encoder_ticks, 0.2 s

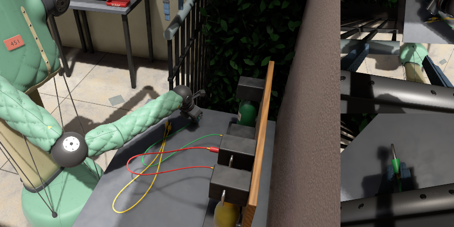R joints 60 4 -83 78 59 -63 2, 754 318 25, 14 40 -91, 95 -31 0, 13. L joints -12 117 18 123 113 -79 38, 581 452 462, 0 0 -100, 0 -100 0, 110. Torso joints 750. Base. Camera 1189 -658 993, -38 65 -66, 88 48 -3
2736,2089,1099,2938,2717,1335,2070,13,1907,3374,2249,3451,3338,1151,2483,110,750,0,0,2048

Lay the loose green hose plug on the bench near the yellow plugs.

2745,2120,1100,3017,2745,1307,2033,0,1907,3374,2249,3451,3338,1151,2483,110,750,0,0,2048
